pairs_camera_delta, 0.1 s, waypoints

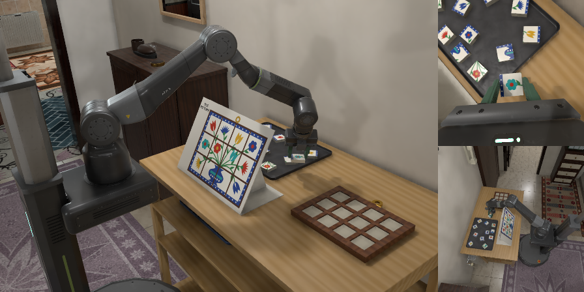R 293 31 1616, 3 63 77, 100 3 -7, 49. Base. Camera 854, -6 -89 -45

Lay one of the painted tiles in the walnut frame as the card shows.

position x=+6 y=+8 z=-25 rotation rx=+0.5 ry=+5.5 rz=+2.4 grip=-10 | base forward=+0 left=+0 turn_left=+0.0
